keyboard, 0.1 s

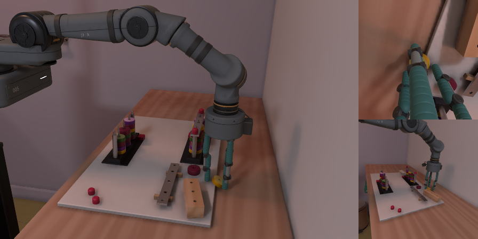R 127 477 752, 1 100 1, -65 1 -76, 51. Base. Camera 504, 1 38 93, 100 -3 0

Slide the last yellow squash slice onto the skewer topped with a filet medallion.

-
